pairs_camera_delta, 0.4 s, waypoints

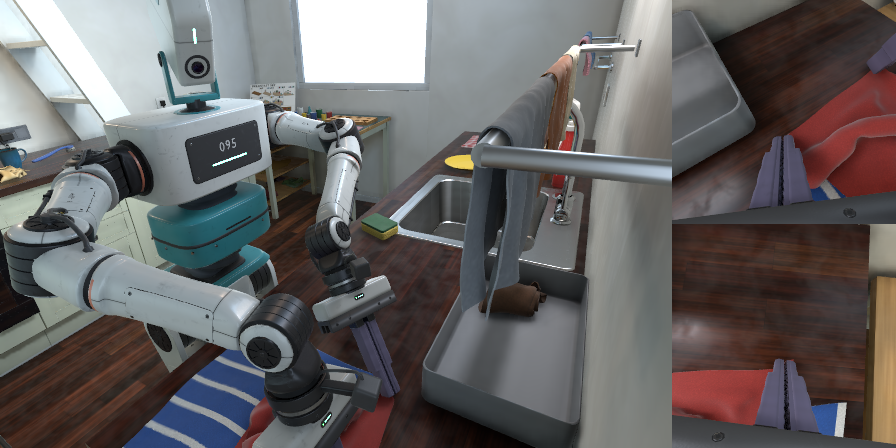R 15 346 469, 29 92 28, -56 40 -72, 2. L 84 261 629, 38 92 -10, -82 29 -49, 2. Base. Camera 1444, -6 -90 -44

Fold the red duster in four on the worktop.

R: position x=-6 y=-20 z=-2 rotation rx=+0.0 ry=+0.0 rz=+0.4 grip=-2 | L: position x=-4 y=-17 z=-4 rotation rx=+0.7 ry=-0.4 rz=-0.3 grip=-2 | base forward=+0 left=+0 turn_left=+0.0
